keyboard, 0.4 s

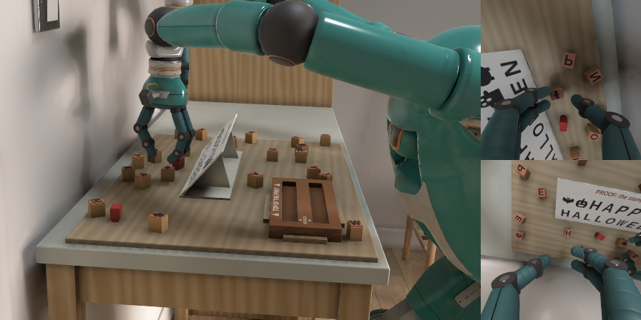R -128 213 1332, 0 100 0, 14 0 -99, 30, tips 0 -24 145, 12 23 147, -12 23 147. L -136 317 1132, -2 100 -1, -92 -1 39, 30, tips 0 24 145, 12 -23 146, -12 -23 146. Base. Camera 382, 1 28 96, 100 -3 0

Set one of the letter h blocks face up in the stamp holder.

R> d7 f33 s5 e39
